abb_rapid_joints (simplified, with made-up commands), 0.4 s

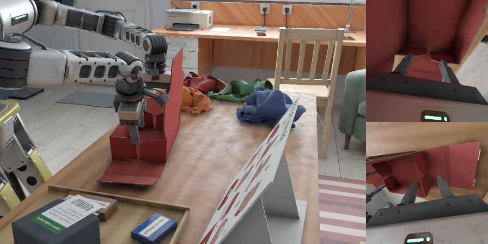R joints 83 51 -97 104 96 -59 56, 440 -140 117, 5 40 -91, -10 -91 -40, 50. L joints 72 34 -84 92 75 -87 -42, 464 142 86, 0 0 -100, -99 17 0, 68. Torso joints 418. Base. Camera 579 -1168 534, -2 93 -35, 100 2 1
T_ROB_R: MoveAbsJ [83.3,50.8,-97.5,104.0,96.2,-58.5,55.8], v10, fine, tool0;
T_ROB_R: g_MoveTo 50.2;
T_ROB_L: MoveAbsJ [72.2,34.3,-83.7,91.8,75.5,-86.8,-42.4], v10, fine, tool0;
T_ROB_L: g_MoveTo 68.0;
Set_torso [418.1];
Set_base [0.0,0.0,0.0];

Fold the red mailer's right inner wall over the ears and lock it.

T_ROB_R: MoveAbsJ [81.5,43.7,-98.4,101.6,91.0,-56.2,62.6], v150, fine, tool0;
T_ROB_R: g_MoveTo 69.6;
T_ROB_L: MoveAbsJ [71.2,33.3,-84.5,89.2,75.6,-86.4,-43.7], v30, fine, tool0;
T_ROB_L: g_MoveTo 69.1;
Set_torso [417.0];
